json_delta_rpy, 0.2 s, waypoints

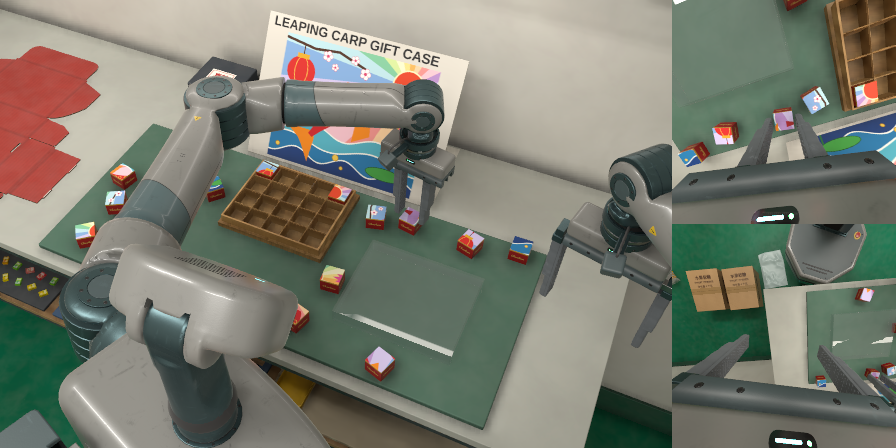R 579 -161 1051, -1 0 -100, -12 99 0, 128. L 682 250 857, 0 0 -100, -18 98 0, 42. Base. Camera -91 -339 1921, 46 47 -75, 71 -70 -1

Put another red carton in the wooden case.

{"right": {"position": {"x": 0.1, "y": -0.1, "z": 0.0}}, "left": {"position": {"x": -0.2, "y": -0.4, "z": -9.1}, "rotation": {"roll": 0.0, "pitch": 0.0, "yaw": 0.8}}, "base": {"forward": -0.2, "left": 0.1, "turn_left": 0.0}}
